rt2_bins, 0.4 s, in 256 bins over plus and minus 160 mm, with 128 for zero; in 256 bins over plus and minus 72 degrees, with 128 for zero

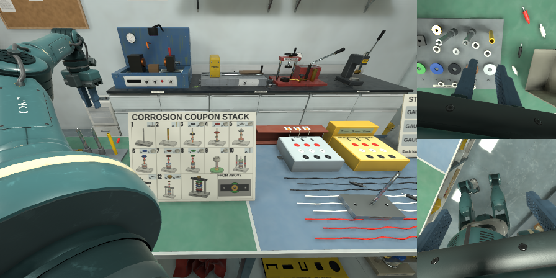R 335 -110 449, 0 0 -100, 0 -100 0, 110. L 223 789 255, -1 1 -100, 53 -85 -1, 27. Base. Head 44 34. Camera 93 61 502, 60 57 -56, 69 -72 0

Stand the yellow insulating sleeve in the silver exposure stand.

0 128 128 128 128 128 128 0 137 127 63 126 129 127 192 128 128 128 128 128
